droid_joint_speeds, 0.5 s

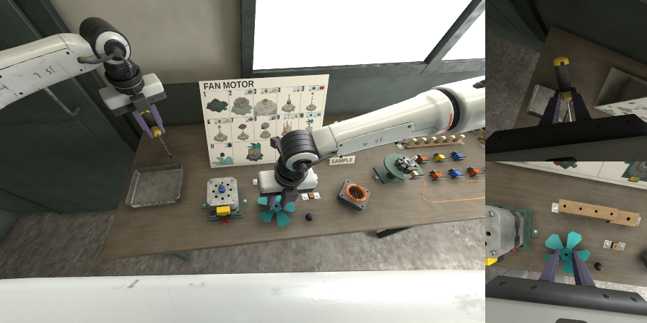R joints 96 29 -119 119 -99 65 -95, 347 -108 847, 0 0 -100, 9 -100 0, 31. L joints 88 44 -86 88 -100 91 80, 548 267 968, 12 8 -99, 58 -81 0, 26. Torso joints 394. Base. Head -1 54. Camera 143 -1 1354, 59 -1 -81, -2 -100 0

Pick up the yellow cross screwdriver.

[-0.08, -0.03, -0.05, -0.05, -0.08, -0.05, 0.01, 0.81, 0.05, 0.40, -0.05, 0.67, -0.02, -0.23, -0.91, 1.00, -0.002, 0.000, 0.000, 0.000, 0.00, 0.00]
